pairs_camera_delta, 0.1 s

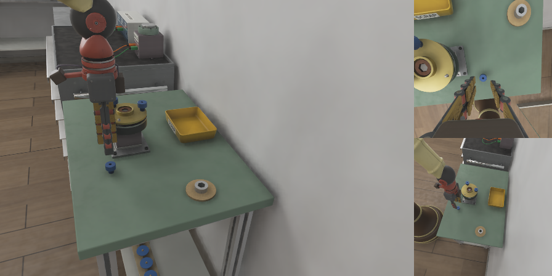R -235 7 717, -8 84 54, 33 53 -78, 38. Camera 507, 9 -84 -54

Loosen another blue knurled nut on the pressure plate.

position x=+4 y=-34 z=-19 rotation rx=-2.2 ry=+21.3 rz=+13.9
